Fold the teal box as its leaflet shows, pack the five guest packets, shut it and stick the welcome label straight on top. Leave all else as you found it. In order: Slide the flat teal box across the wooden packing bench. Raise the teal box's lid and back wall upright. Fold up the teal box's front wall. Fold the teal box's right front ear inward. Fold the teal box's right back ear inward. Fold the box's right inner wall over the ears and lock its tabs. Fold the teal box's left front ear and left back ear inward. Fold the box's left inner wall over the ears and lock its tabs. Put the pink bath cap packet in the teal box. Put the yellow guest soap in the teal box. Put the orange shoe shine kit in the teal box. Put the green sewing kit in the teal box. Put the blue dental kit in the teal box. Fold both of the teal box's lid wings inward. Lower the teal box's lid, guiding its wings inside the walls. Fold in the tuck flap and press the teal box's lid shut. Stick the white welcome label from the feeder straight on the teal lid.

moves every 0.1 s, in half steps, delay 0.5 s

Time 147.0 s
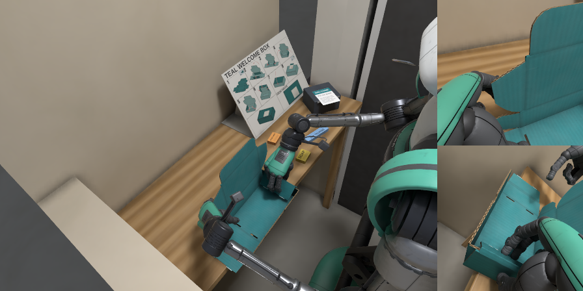C544 R527710415495600499433496426025t515528623i524566625m506569625r490541561l478540555e626673445 L483696381539582543574500432060t515490625i524416625m506416625r490460566l479461560e551679301

R499510498
R501510497
Rt503508499i500498500m499498500
R501508497i500499500 Li501500501
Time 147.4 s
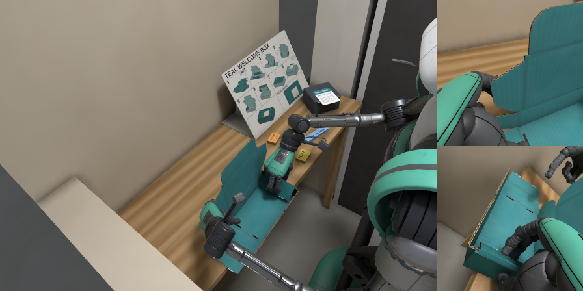C544 R527711415495600499433496426024t514528623i524566624m506569625r490541561l478540555e626673444 L483696380539582542574500432060t515491625i523416625m506416625r490460566l479461560e551679301

Rt505508499i500499500m499497499
Ri500499500m500497499
Li500501500
Rt505507498i500499501m500496499 L491506495498502501500
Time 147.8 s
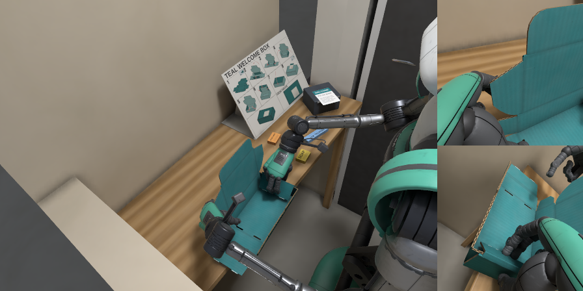C544 R527712415495600499433496425024t513529623i523566623m506570625r490541561l478540555e626673444 L483696380539582542574500432060t515491625i523416625m506416625r490460566l479461560e551679301

R502510499 L475516490494504505500
R501512497t505507498 L465530484491506509500i500500499
R501514497t505507498i500499500 L468544480488504512500
R502516499m500496499 L479556479486504513500
Rt505508499 L492564479485502514500
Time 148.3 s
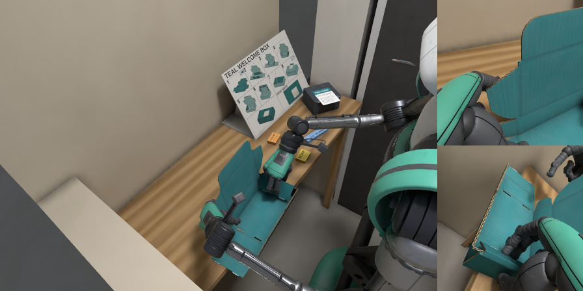C544 R527712415495600499434496425024t514529624i524566624m506570625r490541561l478540555e626673444 L483696380539582542574500432060t515491625i524416626m506416625r490460566l479461560e551679301

Ri499500500 L503560479486502513500
L514550473487502515500
Ri500501500 L524530468488500512500
Rt504509498 L538510468491498509500
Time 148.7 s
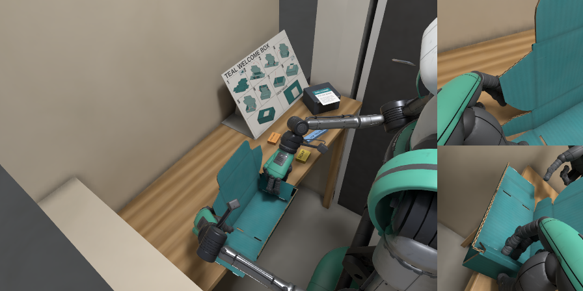C544 R526712415494600499434496425025t515528623i524566624m506569625r490541561l478540555e626673444 L477703377535587535571500430060t515491625i524416625m506416625r490460566l479461560e548677300

L547496477493496508500e552504474
L554492491493496508500e555504484
Rm500496500 L555494508490494507500
Rt503509498 L553494521490492507500i500501501
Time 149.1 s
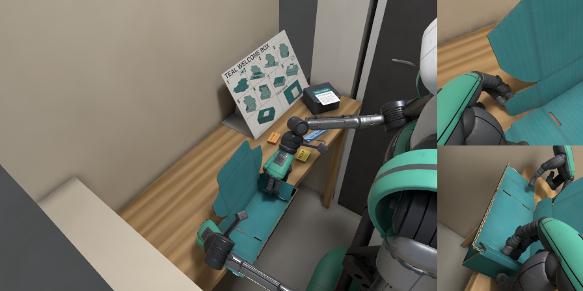C544 R526712415494600499434496425025t516527624i523566624m506568624r490541561l478540555e626673444 L478714371527593526570500428060t515491625i524416625m506416625r490460566l479461560e551678297

R504512498 L546496531492492506500i500501501
Ri500499500 L538498537
L516500523i500501500
Rt503509498 L488500490
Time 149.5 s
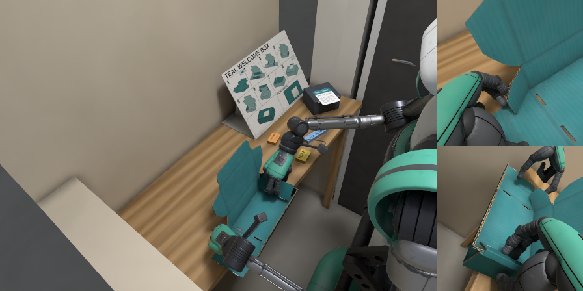C544 R526713415494600499434496425025t516528624i524567624m506569624r490541561l478540555e626673444 L488714367520595522572501431061t515491625i524415625m506416625r490460566l479461560e561678292

Rm500495500 L464496467498498501500
Rt502509498 L450490467495492504500
Rm500495499 L455488482495490504500
L474492493i500499500
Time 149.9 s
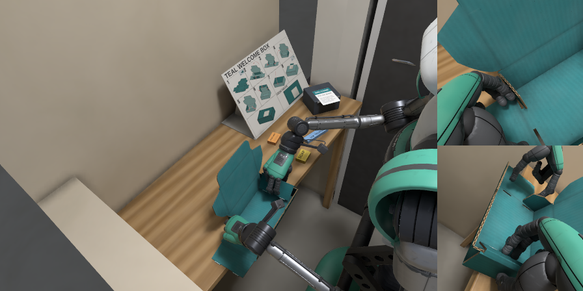C544 R526713415494600499434496425025t516528624i524567624m506569625r490541561l478540555e626673444 L496713373516597518575500434060t515491625i523416626m506416625r490460566l479461560e569679293

L492498497498498501500
Rm500494499
Rt502510498
Rt502510497 L500498500t500503500i500497500m500497500
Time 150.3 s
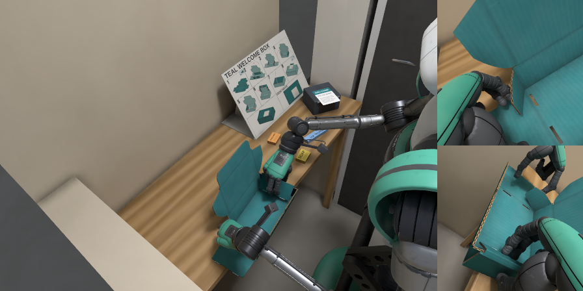C544 R526713415494600500434496425025t516528624i524567624m506569625r490541561l478540555e626673444 L489712368514598517577500436060t515491625i523417626m506416625r490460566l479461560e566679292

Rm499494498 L501484502496498502500t500509500i500491500m500491500
L501470502492496506500t500514500i500486500m500486500
L503460501490496507500t500517499i500484499m500483500
L504462503490496507500t500514498i500488499m500486500
Rt502510498 L512470510490496507500i500493499
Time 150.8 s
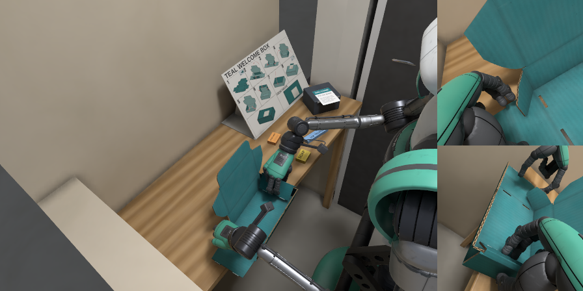C544 R526713415494600500434496425025t516528624i524567624m506569625r490541561l478540555e626673444 L487712368513598516578500438060t515491625i523416626m506416625r490460566l479461560e565679293

L520480517490496507500i500497499
Rm500493499 L523488520490498507500
L522492518490498507500
Ri500499499 L520498514490498507500
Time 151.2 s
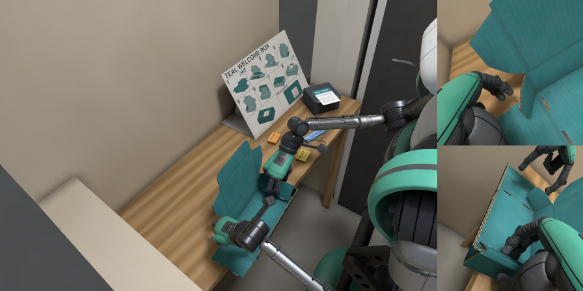C544 R526713415494600499434496425025t515528623i524567624m505569625r490541561l478540555e626673444 L488706368509599512580500440093t515507624i524399625m506399626r490460566l479461560e564679293

Rt502511498m500493498 L519502511492500506500
L512504507
L504502503
hold
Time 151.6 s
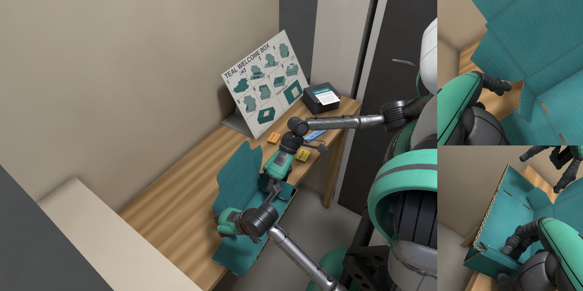C544 R526713415494600499434496425025t515528623i524567624m505569625r490541561l478540555e626673444 L491702370504600506581500441097t515512623i523397625m506394625r490460566l479461560e564680295

hold
Ri500499500m500492498
hold
hold
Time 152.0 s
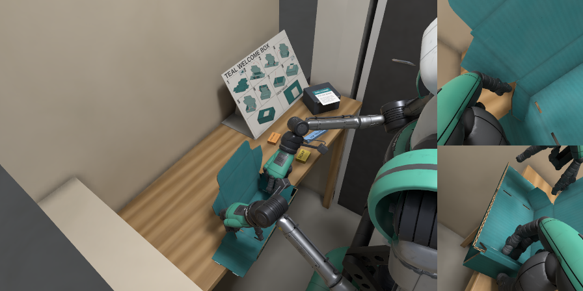C544 R526713415494600499434496425025t515528623i524567624m505569625r490541561l478540555e626673444 L494702372500600501581501442097t515512623i523398626m506394625r490460566l479461560e566680296

hold
Ri499499501
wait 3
Rt503511497
Ri500499499m501491497
hold
Ri501498499
hold
Rt502511497m499491497
hold
hold
Rt501512498
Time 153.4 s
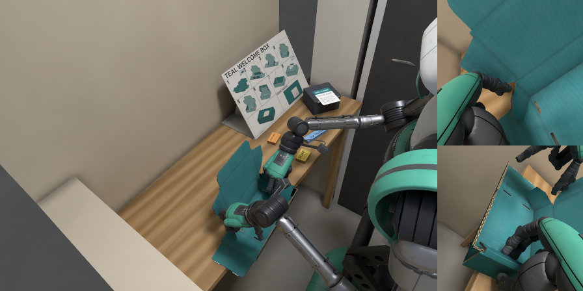C544 R526713415494600500433496425025t516528623i524567624m507569625r490541561l478540555e626673444 L494702372500600501581501442097t515512623i523398625m506394625r490460566l479461560e565680296

Ri499499500
hold
Rt502512497
hold
hold
Rm499490498
hold
hold
hold
Rm500490497
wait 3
Rm499491496
hold
hold
Ri501499499 Lt500501500
Rm500490497 Lt500508497
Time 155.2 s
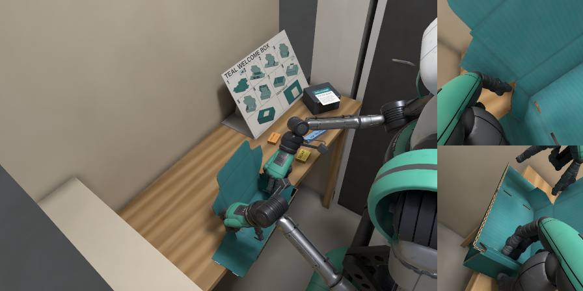C544 R526713415494600499434496425025t515528624i523567624m505569625r490541561l478540555e626673444 L494702372500600501581501442097t515512623i523397625m506394625r490460566l479461560e566680296

Lt499511496
Lt499512495
Rt503512496 Lt499509496
Ri499499500 Lt500505497
Rm500489497 Lt500506498
Rt503512497 Lt499506497
Lt499506497
Ri500499501 Lt499506497
